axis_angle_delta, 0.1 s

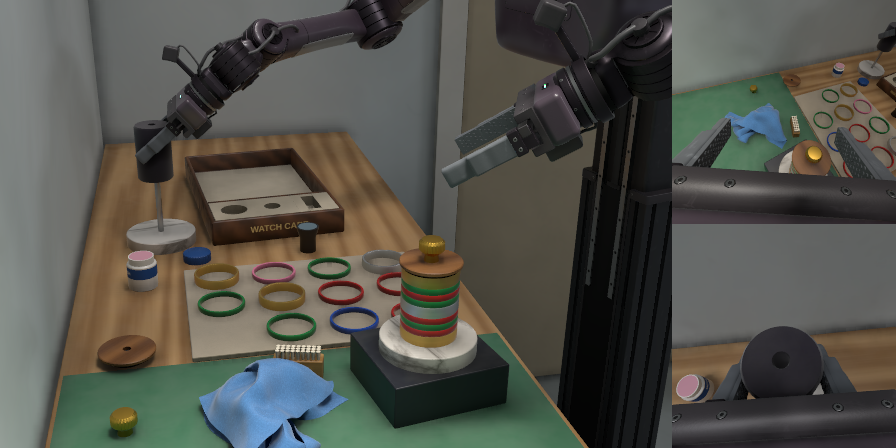R 661 -335 171, 74 -18 -65, -24 -97 0, 59. L 458 332 323, 67 -51 -54, -61 -79 -1, 110. Base. Camera 922 1054 587, -37 -85 -37, -91 40 0

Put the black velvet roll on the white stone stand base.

right position: 0.0 0.0 -1.4; gripper: 5.3
left position: 0.0 0.0 0.0
base: 0.0 0.0 0.0
